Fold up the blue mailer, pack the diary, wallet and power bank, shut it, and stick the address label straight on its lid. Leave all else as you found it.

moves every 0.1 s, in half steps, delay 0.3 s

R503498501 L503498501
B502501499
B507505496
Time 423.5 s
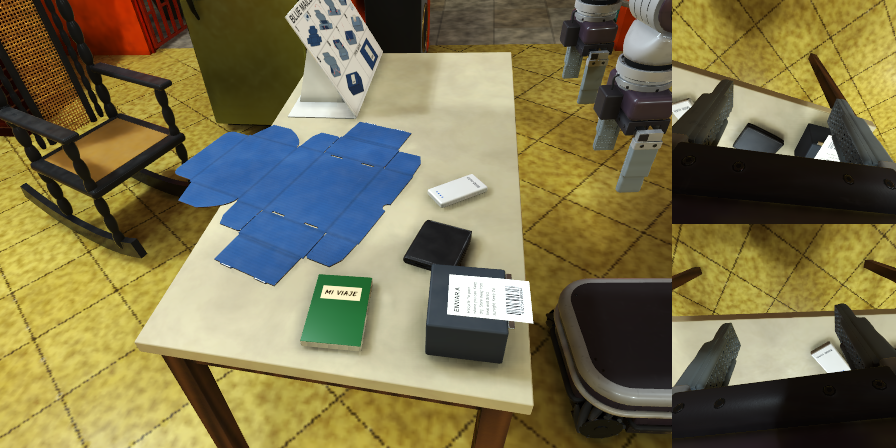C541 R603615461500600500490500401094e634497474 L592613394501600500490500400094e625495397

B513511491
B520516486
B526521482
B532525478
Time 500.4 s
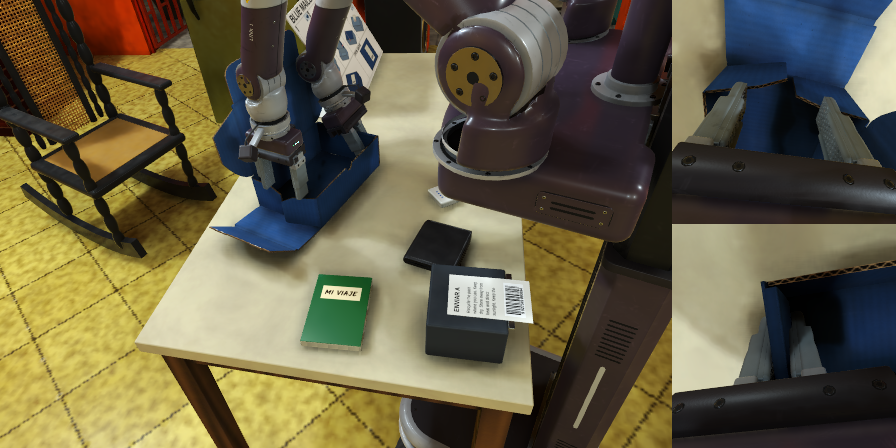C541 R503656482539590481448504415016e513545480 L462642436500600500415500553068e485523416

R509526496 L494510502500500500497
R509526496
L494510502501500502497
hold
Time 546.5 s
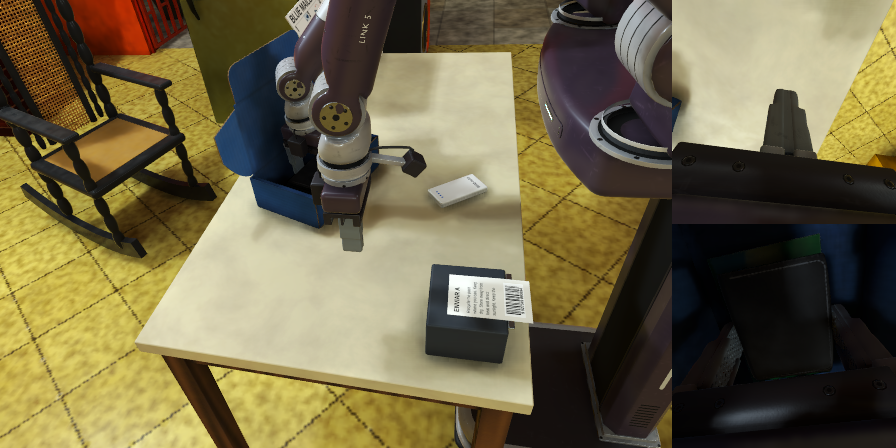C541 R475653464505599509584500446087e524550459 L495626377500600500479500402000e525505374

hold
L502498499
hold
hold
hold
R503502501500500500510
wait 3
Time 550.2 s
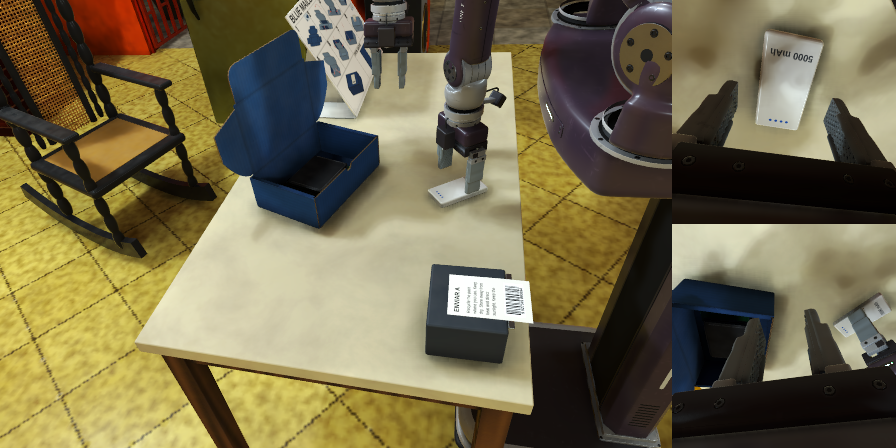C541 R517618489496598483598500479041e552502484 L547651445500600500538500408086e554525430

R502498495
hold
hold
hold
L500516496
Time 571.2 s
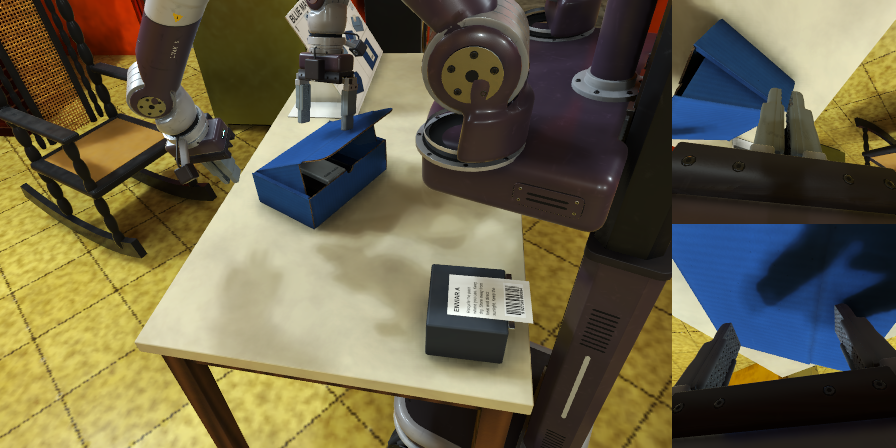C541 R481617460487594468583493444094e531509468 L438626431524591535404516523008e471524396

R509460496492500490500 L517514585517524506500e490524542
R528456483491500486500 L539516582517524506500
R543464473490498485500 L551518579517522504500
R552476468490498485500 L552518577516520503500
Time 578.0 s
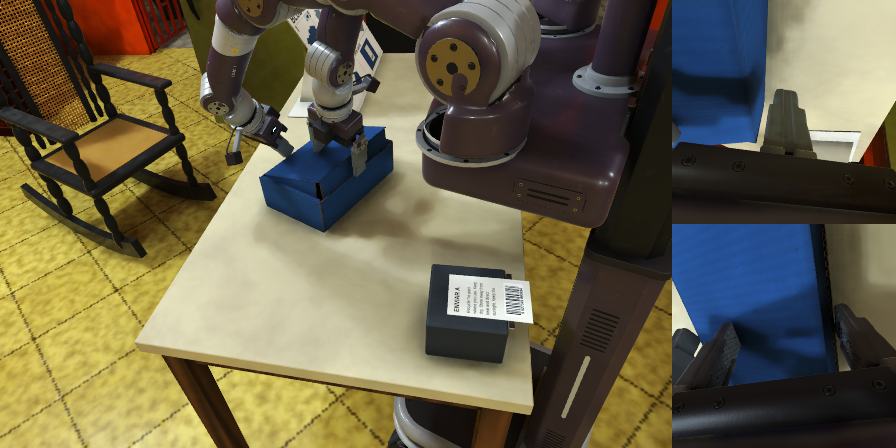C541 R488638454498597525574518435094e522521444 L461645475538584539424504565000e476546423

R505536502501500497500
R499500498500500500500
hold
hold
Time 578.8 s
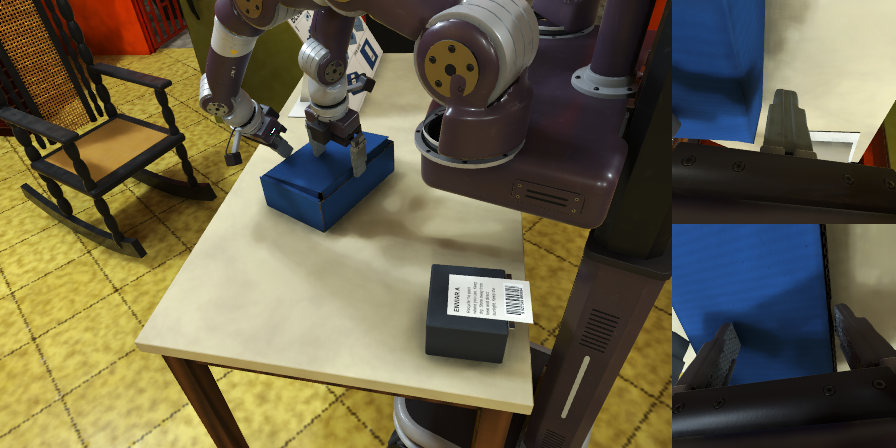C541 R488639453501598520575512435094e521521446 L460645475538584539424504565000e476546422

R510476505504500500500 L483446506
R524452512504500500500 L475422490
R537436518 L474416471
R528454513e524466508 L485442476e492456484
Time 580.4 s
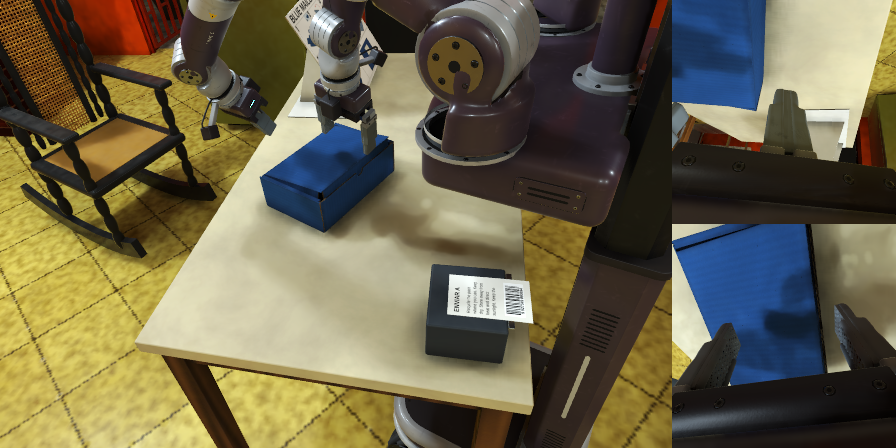C541 R494628456501598522575514435082e528512447 L454628472538584539424504565000e474533419

R496520482493496498460
R498518488494498500486
R500518494
R503522497
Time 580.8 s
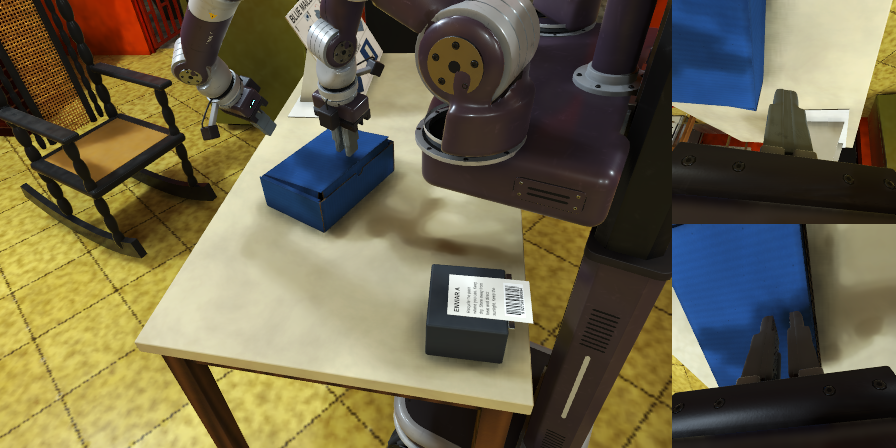C541 R492633452502598518577510437000e525515446 L454628472538584539424504565000e474533419

R504522499500500500500
R504520500
R503516501
R503514501
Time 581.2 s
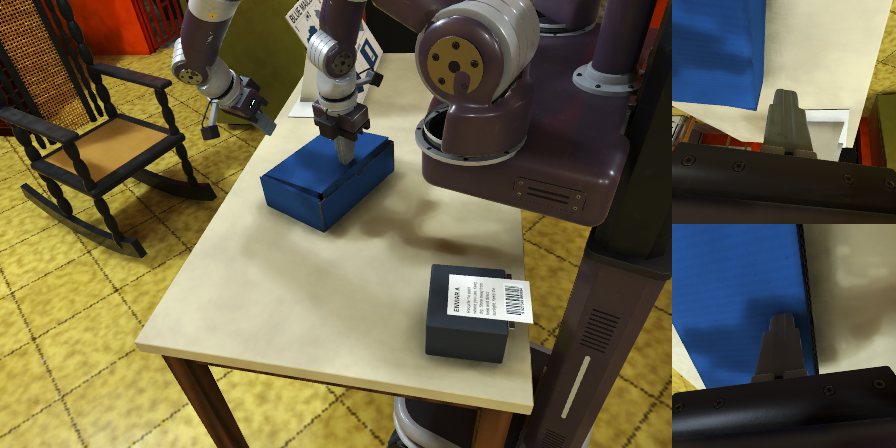C541 R492637451502599516577509436000e523519446 L454628472538584539424504565000e474533419

R503512501
R503512501
R503510501
R503514501
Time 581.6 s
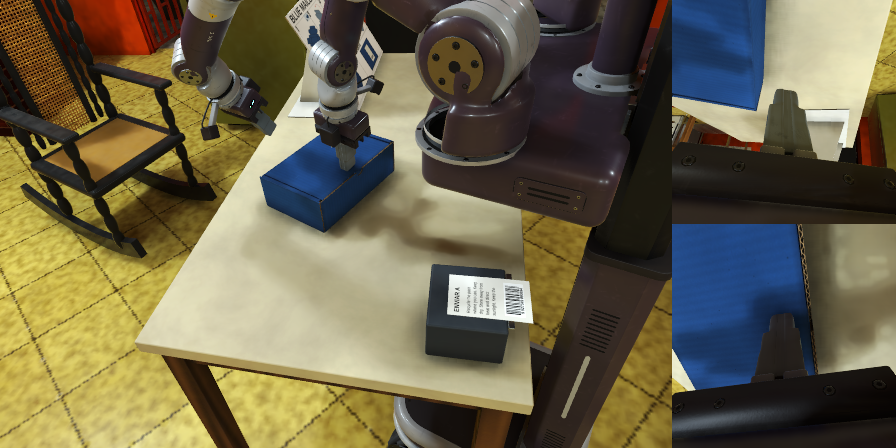C541 R492641451502599516577509436000e522522446 L454628472538584539424504565000e474533419

R503516501
R503518501
hold
hold
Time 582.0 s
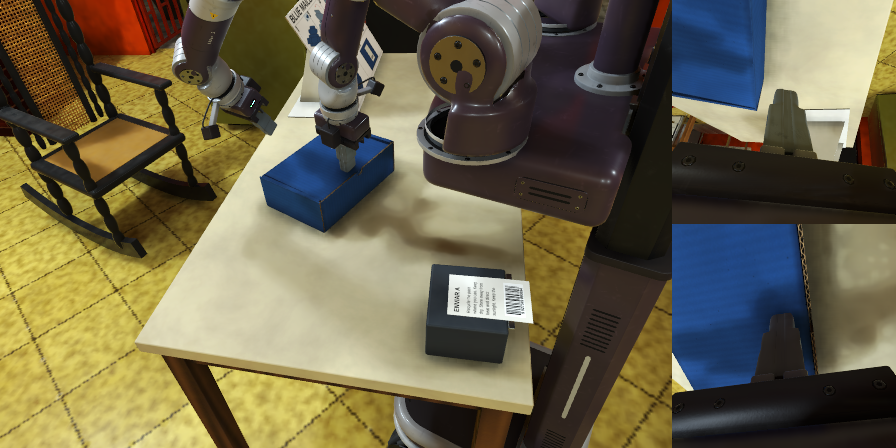C541 R492641451501599516577509436000e521522446 L454628472538584539424504565000e474534419

L500498500
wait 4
L498500501
hold
L498500501
hold
hold
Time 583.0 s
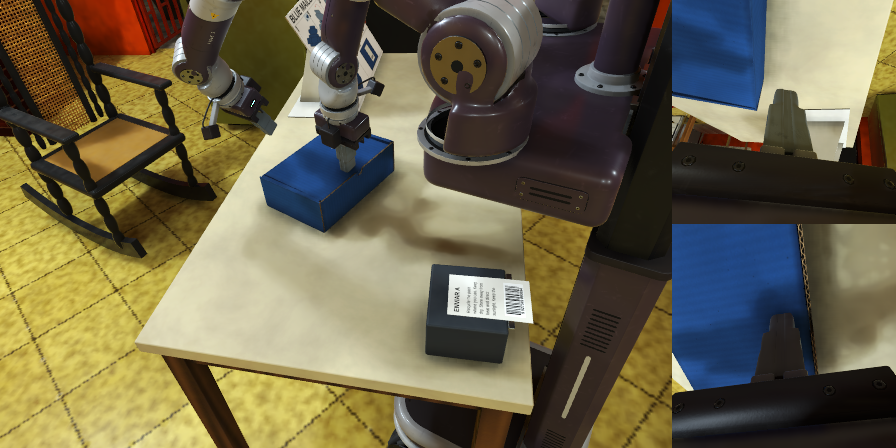C541 R492641451501599516577509436000e521522446 L454628472538584539424504565000e474534419

R503500501
R503480501501500497520
R508456505
R518438508500500500518
R525432516
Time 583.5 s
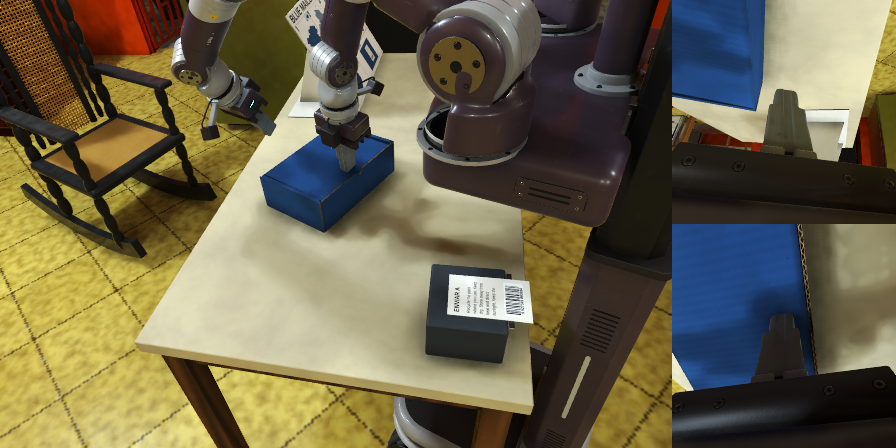C541 R492639451502599516577509437016e522521446 L454629472538584539424504565000e474534419

R527438522
R518462515
hold
hold
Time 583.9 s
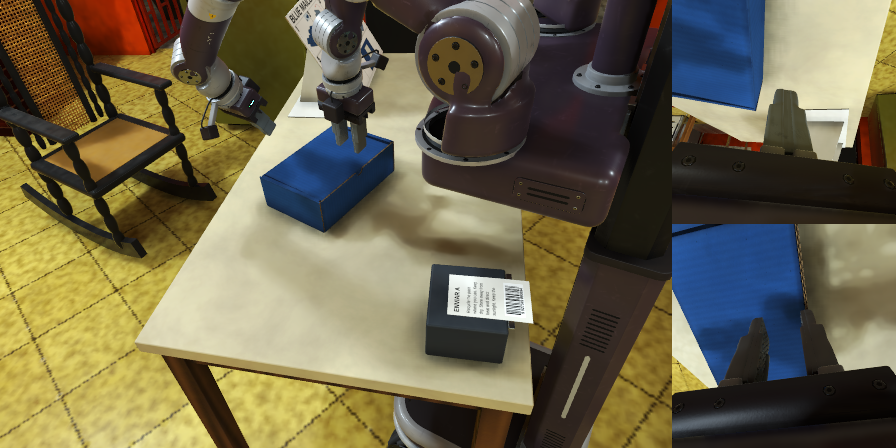C541 R496626454502599516577509437034e529509449 L454628472538584539424504565000e474534419

hold
hold
hold
R511498513501500502496 L502498478500500500534
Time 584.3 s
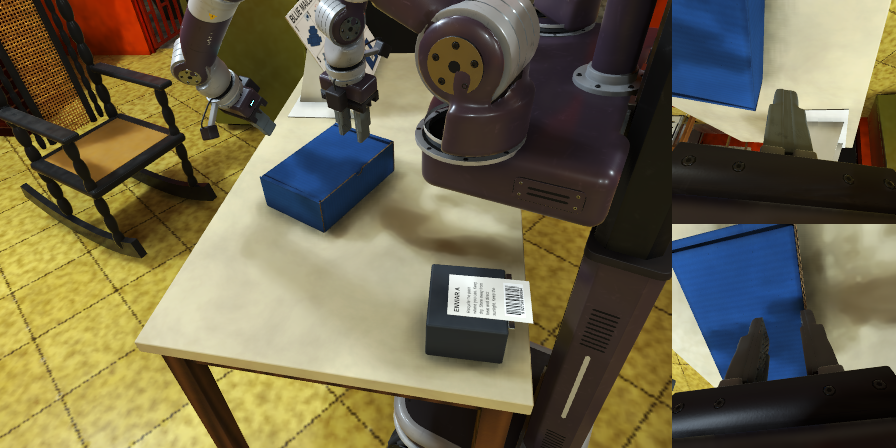C541 R497625455502599516577508436034e530508449 L454628472538584539424504565000e474534419

R519500529501502502500 L503498452
R530500546498514501500 L504498426498496501500
R537500559498526501500 L506498408496488500500
R541500564497538503500 L505498398489474500500
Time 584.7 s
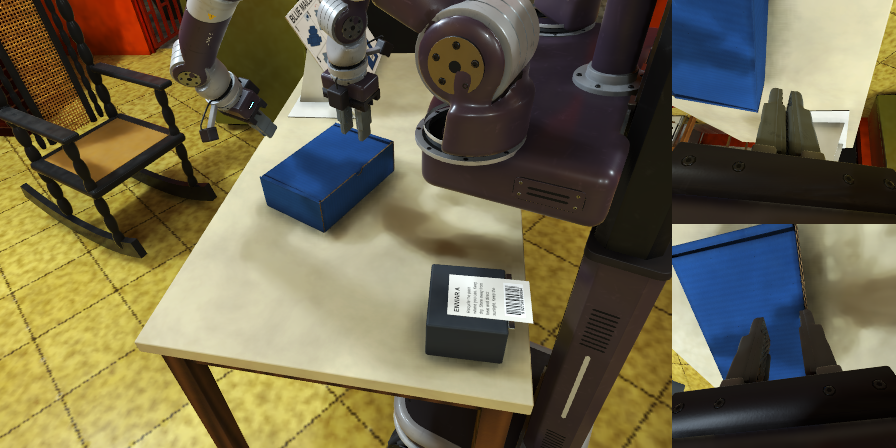C541 R499625458502599516576509436030e531507451 L454628467538584539424504565035e474532416

R541502564498548505500 L506500395485462499500
R541502564498552505500 L506500395482456498500
R541500564498552505500 L505498393480456497500
R542502566497552503500 L505498393480456497500
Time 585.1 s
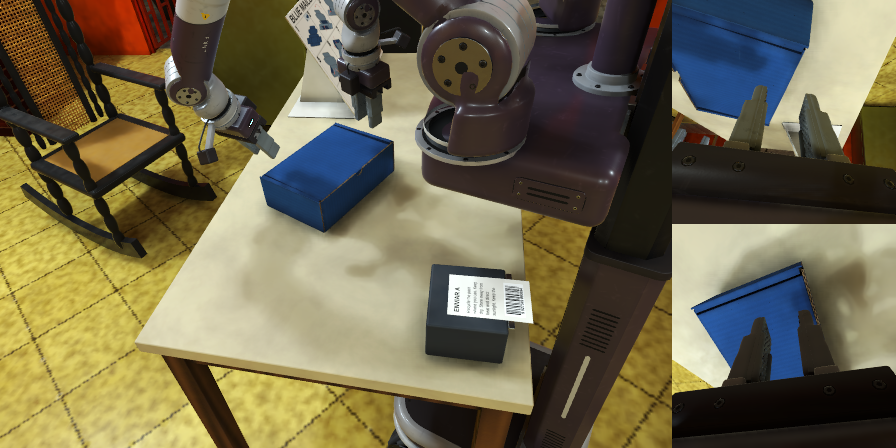C541 R507625471503599513557508418030e534505460 L454628446531586540414507550034e474523405

R542502566497552503500 L506500395480456499500
R542500566498552505500 L506500395480456499500
R541500564498552505500 L506498395480454497500
R541502564498552505500 L506498395480454497500
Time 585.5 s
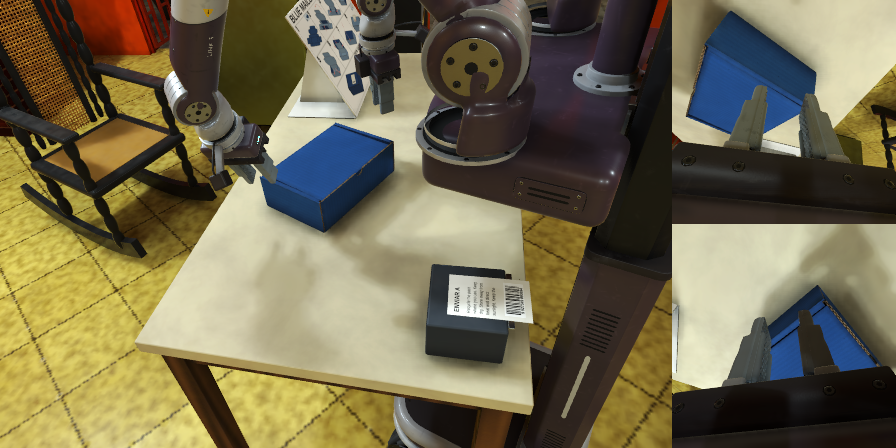C541 R515626485504600508521507403030e538504472 L455628424519591537402513517034e477515393

R540502566497552503500 L504500396480456499500
R540500566497552503500 L504500396480456499500
R540500566498552505500 L506500395482454498500
R540500566498548505500 L506498395482454498500
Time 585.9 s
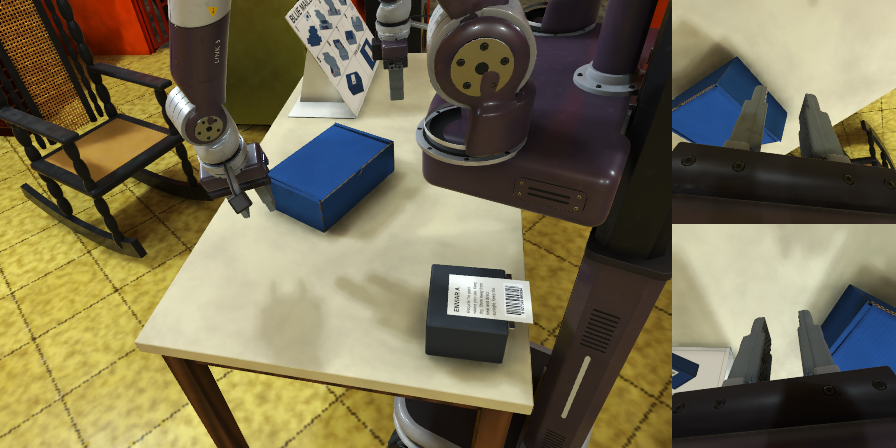C541 R524626499502600503483504402030e543504483 L456628402509595529403515482034e479510382

R540502562497540503500 L507500393480454497500
R532502552498524501500 L505500393480456497500
R523500538 L504500396480456499500
R512498521502502499500 L504500396480454499500
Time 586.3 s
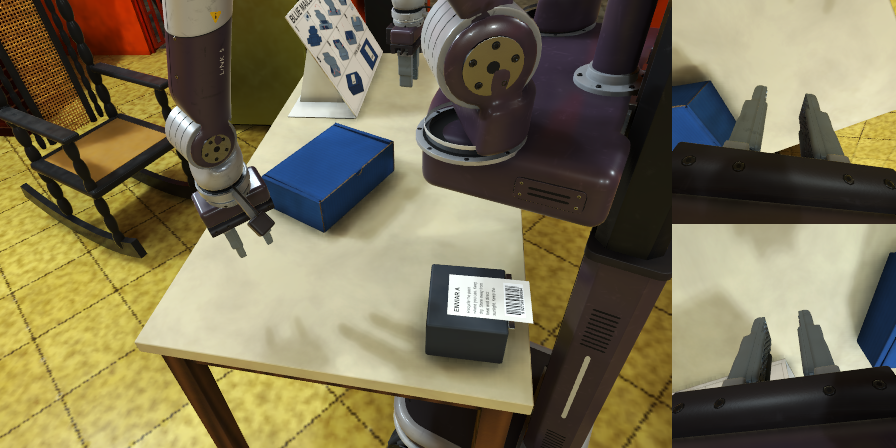C541 R532627513499600500450500413030e550505493 L456628379502598519415512449034e481507371

L505500393480456499500
L505500393482462498500
L505500398487472499500
L503498416491484499500
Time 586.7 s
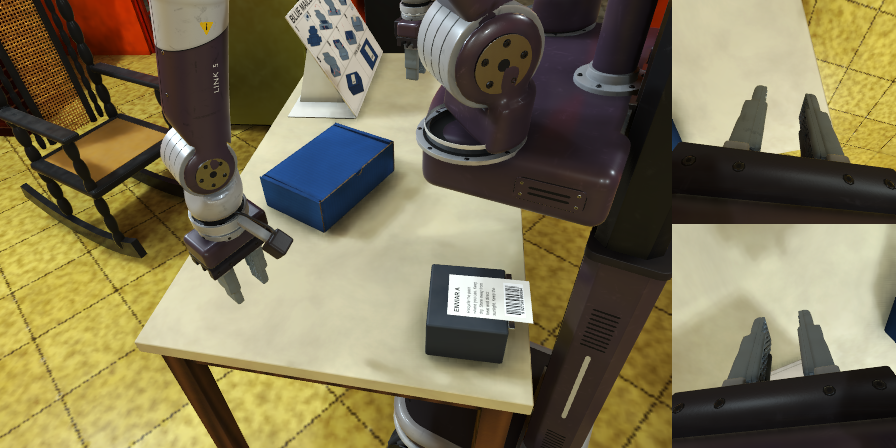C541 R535627518499600500446499416030e552506496 L457628357499600507436504424034e481505360

L505498438
L503498467
L502498489
hold
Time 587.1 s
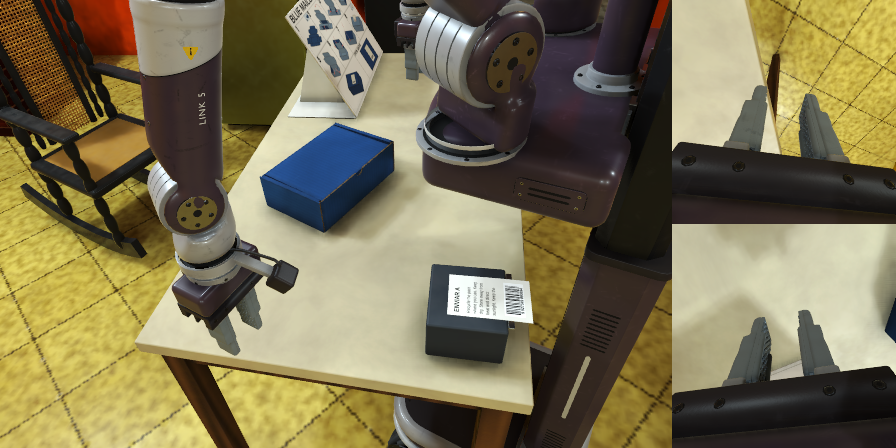C541 R535627518500600500446500416030e552506496 L458628339500600501447501416034e482506351

hold
hold
hold
R500500500
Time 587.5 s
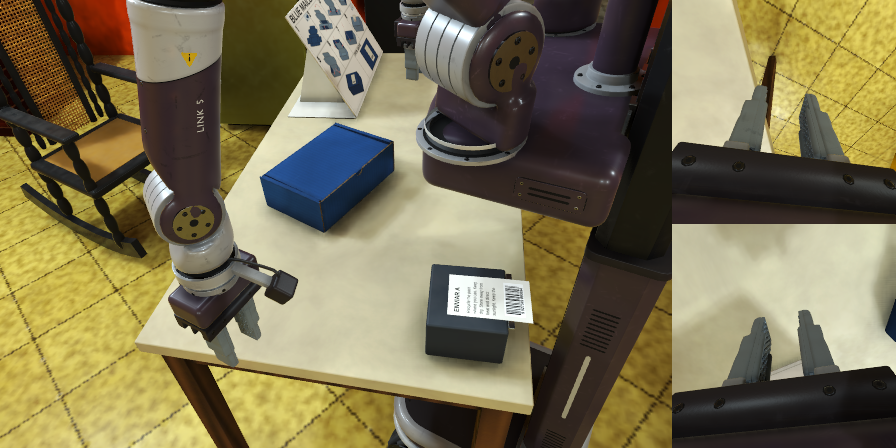C541 R535627518500600500446500416030e552506496 L458628338500600500446500416034e482506350

L504498499
hold
hold
L503498501
hold
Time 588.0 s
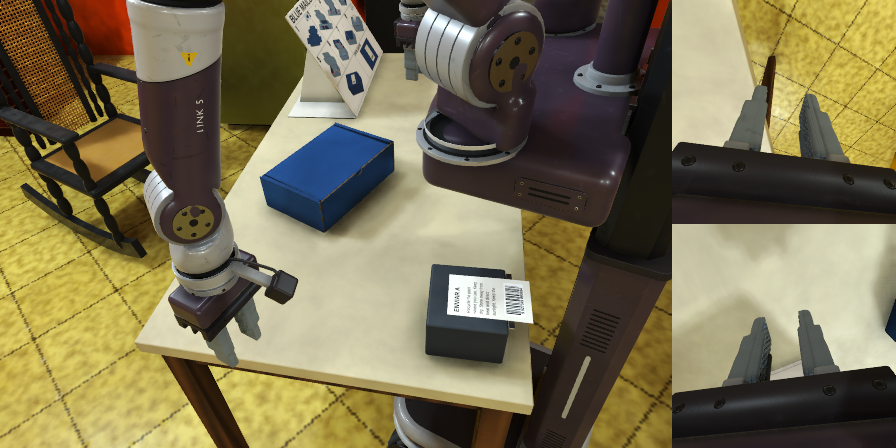C541 R535627518500600500446500416030e552506496 L458628338500600500446500416034e482506350

B499497505
B498491514
B496485525
B494479534
B493473544
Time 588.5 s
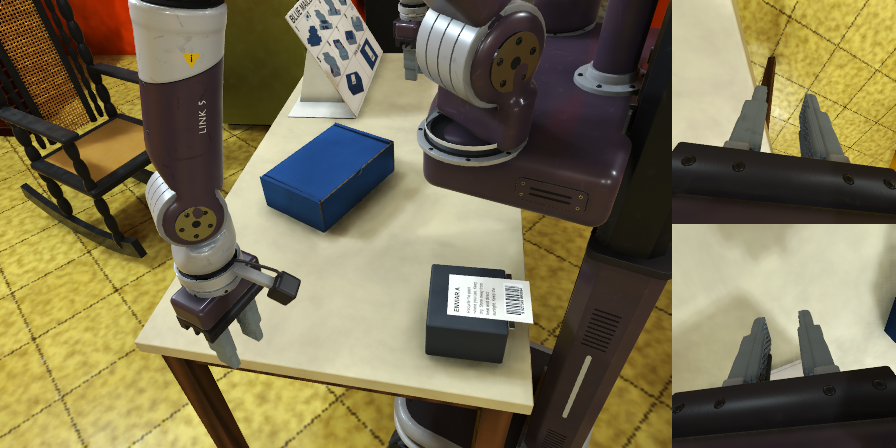C541 R534627518500600500448500415030e552506497 L460628337500600500448500415034e485506350

B492468552
B491464560
B490459567
B490456572
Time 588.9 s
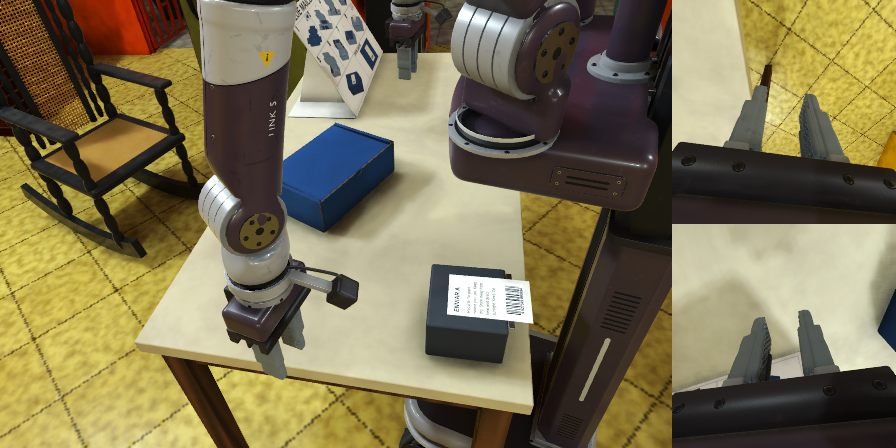C541 R529627520500600500459500409030e549506502 L478628331500600500459500409034e501506347

B490453576
B489451579
B489451580
B489451581
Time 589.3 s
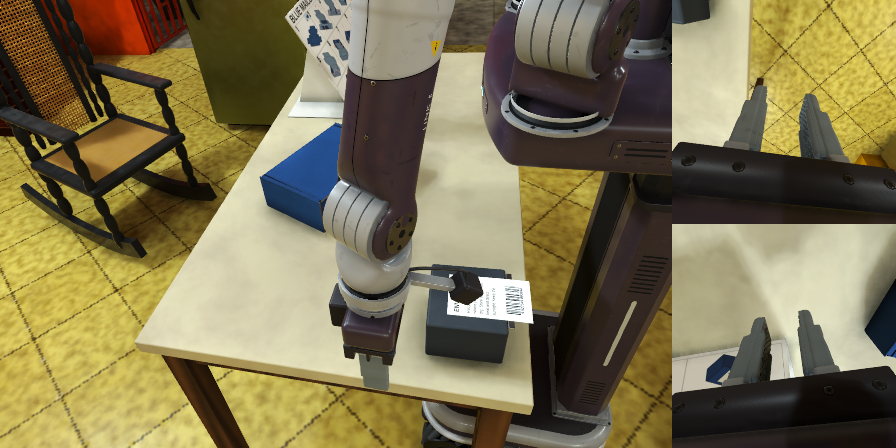C541 R519627523500600500479500402030e542506509 L510628327500600500479500402034e528506347

B489451580
B489453577
B490456573
B491459567
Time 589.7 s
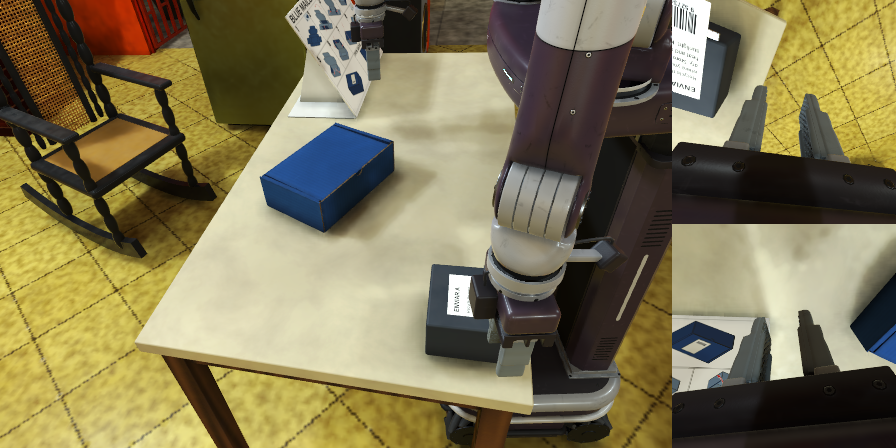C541 R508627523500600500504500400030e534506515 L546628331500600500504500400034e559506355

B491463561
B492467554
B493472545
B494478536
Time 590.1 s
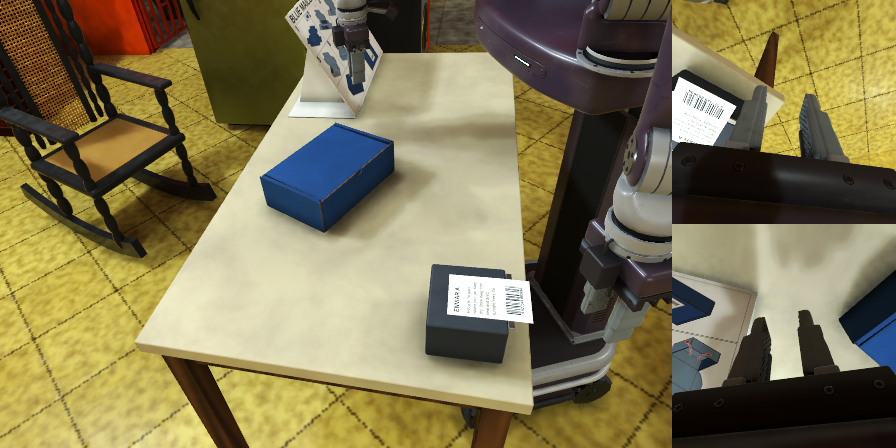C541 R498627521500600500524500403030e526506518 L575628341500600500524500403034e583506367

B496484526
B497491516
hold
hold
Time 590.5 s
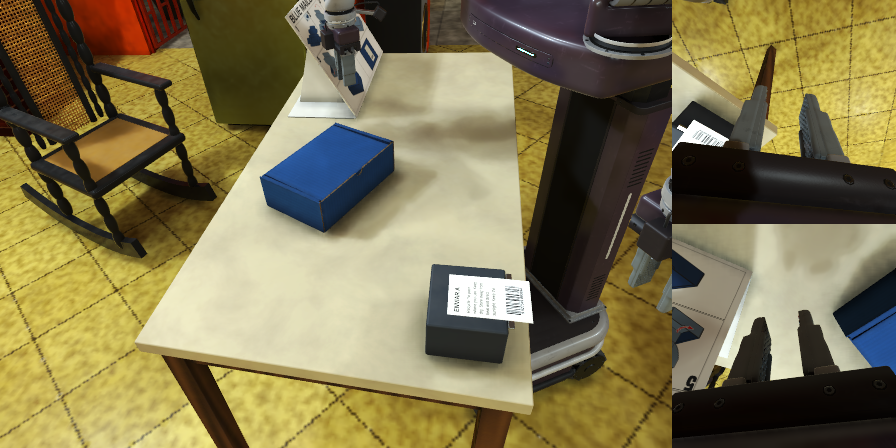C541 R493627519500600500535500406030e521506519 L590628349500600500535500406034e595506375

hold
hold
hold
hold
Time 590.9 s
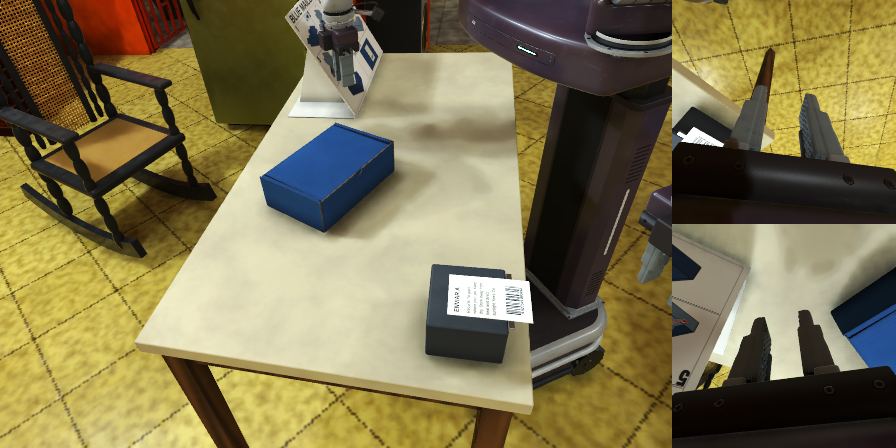C541 R493627518500600500536500407030e520506519 L591628349500600500536500407034e596506376

hold
hold
hold
L504500499497504499500
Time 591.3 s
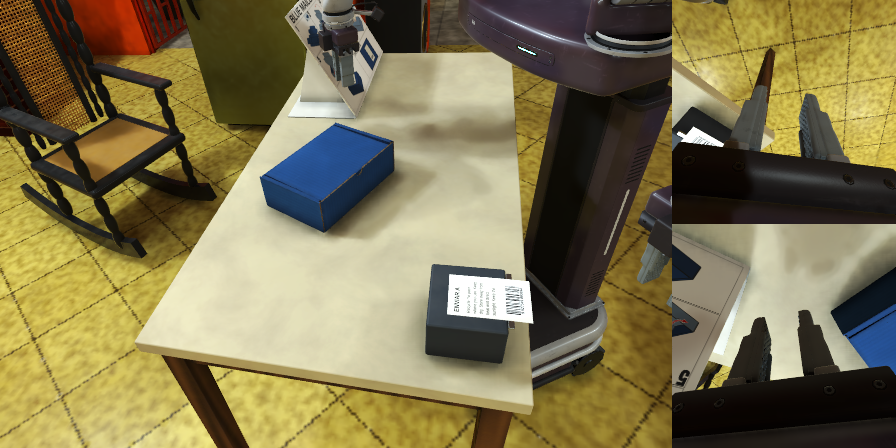C541 R493627519500600500536500407030e520506519 L591628349500600500536500407034e596506376

L509506490495514498500
L514512480490528495500
L514518469485542495500
L511522460481556494500
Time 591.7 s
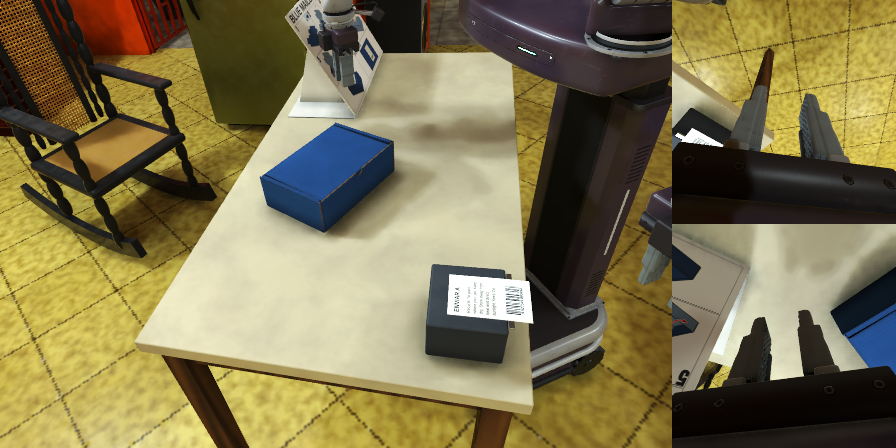C541 R493627519500600500536500407030e520506519 L592629348501600498531498405034e596507376

L503526456477568496500
L490528457474580499500
Re498500501 L472528459472588504500e511536489
Re496500501 L449524468472592511500e512538491
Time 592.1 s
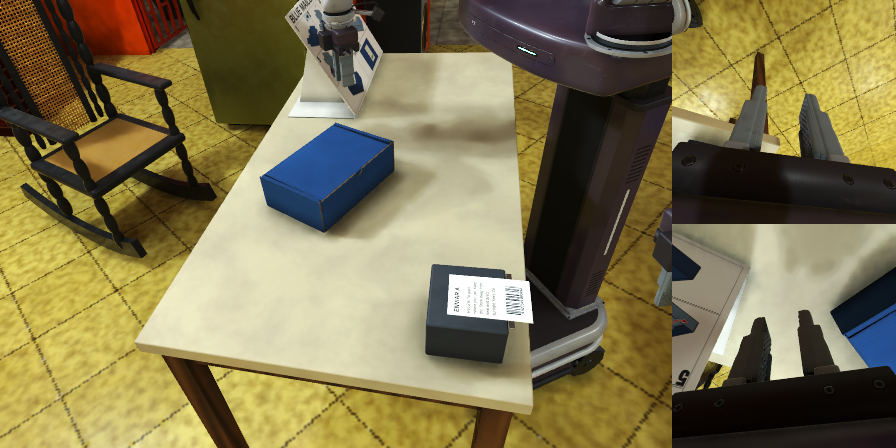C541 R493627519500600500536500407030e520506519 L594634340501599485492485401034e597512373

Re496500501 L427516482473594519500e510536492
L411504501474596527500
L404494523477592534500
L407484543484586538500
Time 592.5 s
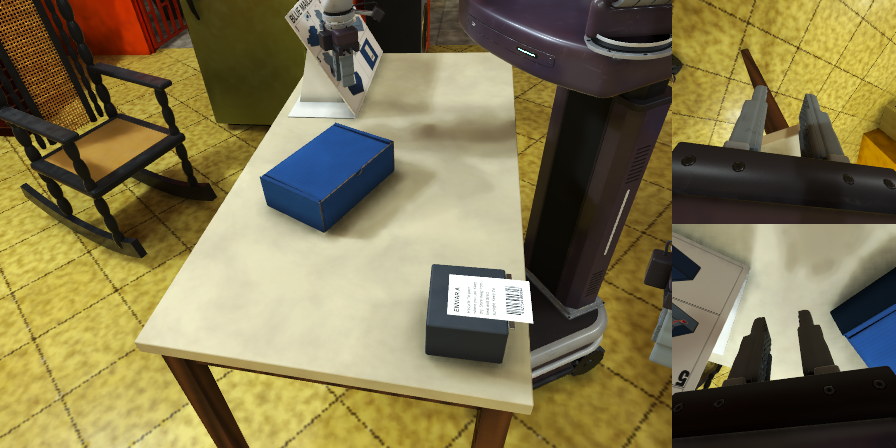C541 R493627519500600500536500407030e520506519 L583640333478594472435465432034e598520370

L420478560491580540500
L440476574497572537500
L462476574501560532500
L477478564503548525500
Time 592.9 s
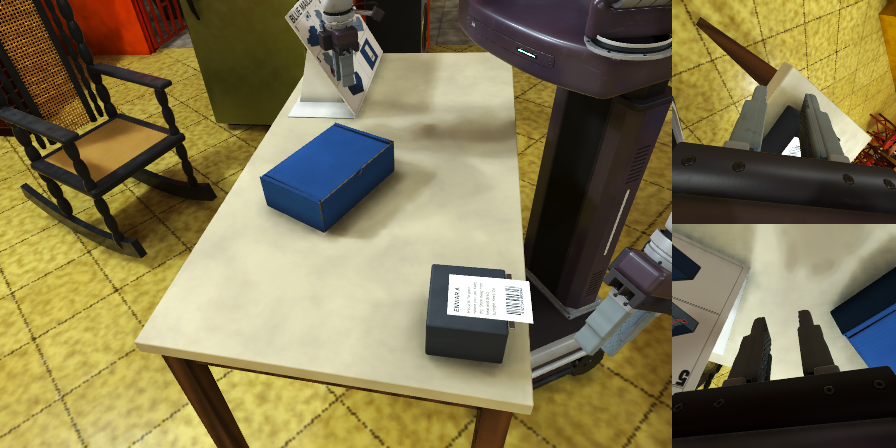C541 R493627519500600500536500407030e520506519 L564638340442580488421441487034e600525366

L488484549504534518500
L495490532504520511500
hold
hold
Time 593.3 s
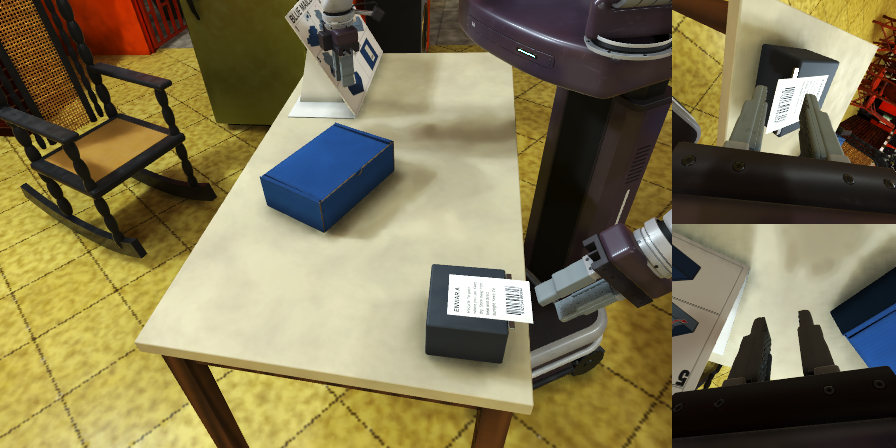C541 R493627519500600500536500407030e520506519 L558634354428569512432427512034e601528364

hold
L498520518501502504500
L492540531501502508500
L479534525500500506500
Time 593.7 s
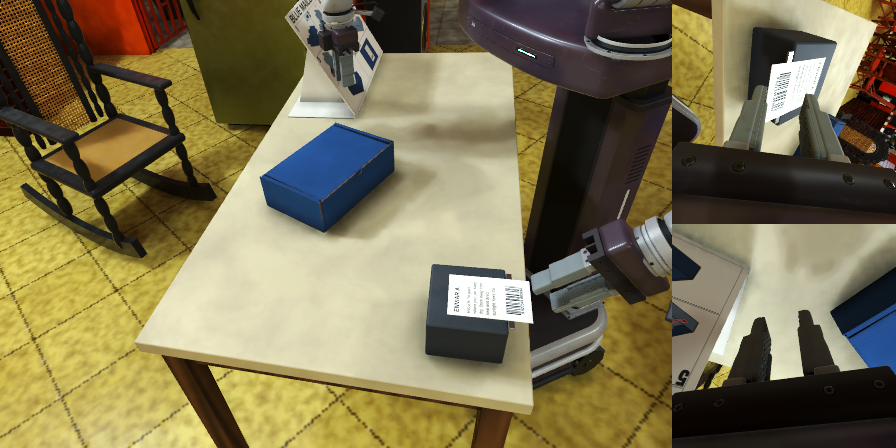C541 R493627519500600500536500407030e520506519 L557634355427567515434426514034e601528364

L471518515501500502497
L472506511500500500497
L478500508
L489490504
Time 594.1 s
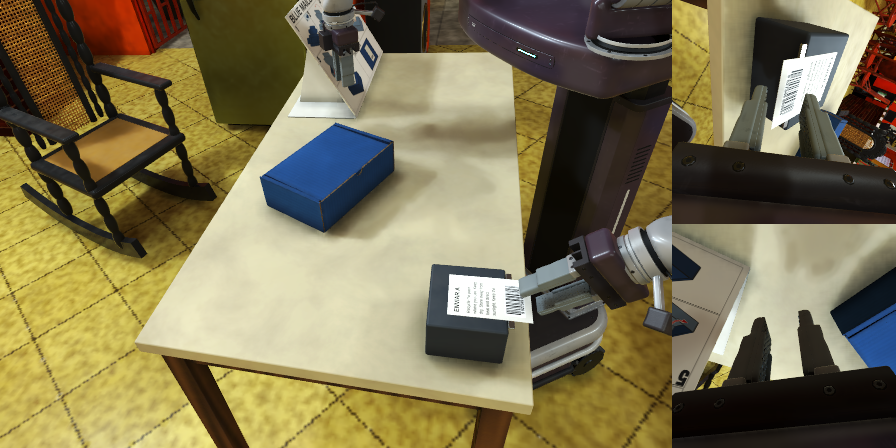C541 R493627518500600500536500407030e520506519 L553641359425564517437423514031e598536362

L495482504500500500492
L494480502
L494482502501500502485
L503490501
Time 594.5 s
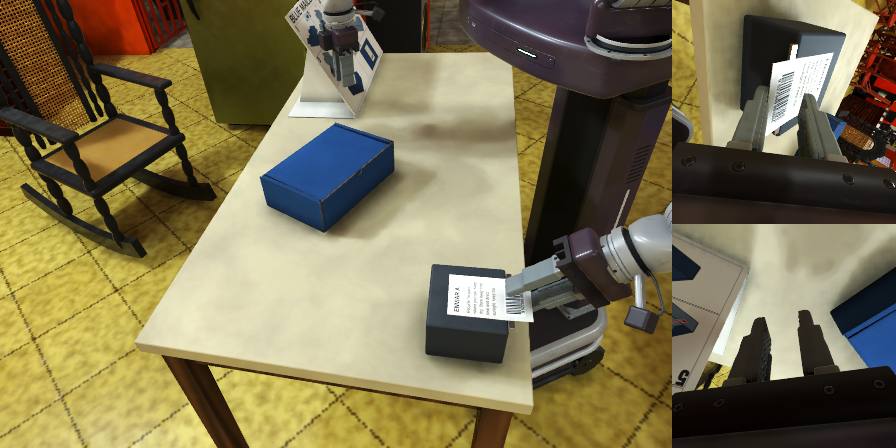C541 R493627518500600500536500407030e520506519 L551639360425564517437423514024e596534363

L509500501498500501493
L511504500
L511504500500500500500
hold
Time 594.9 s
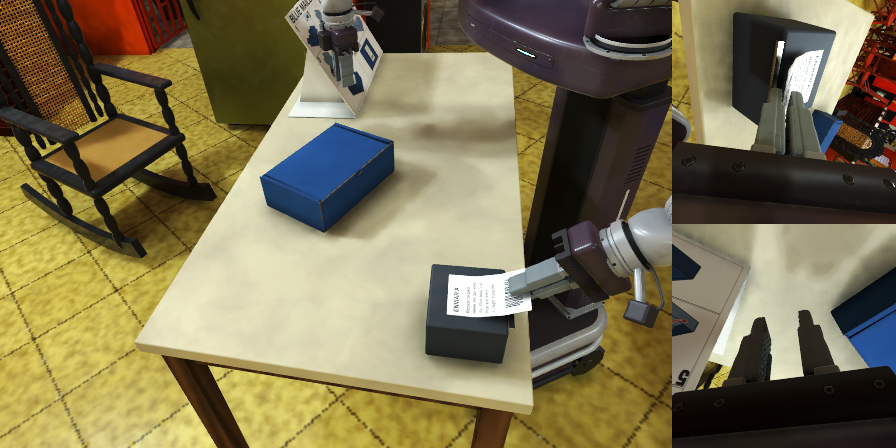C541 R493627519500600500536500407030e520506519 L550638360425564517438423514000e596533364

hold
hold
hold
L497488503499500496500
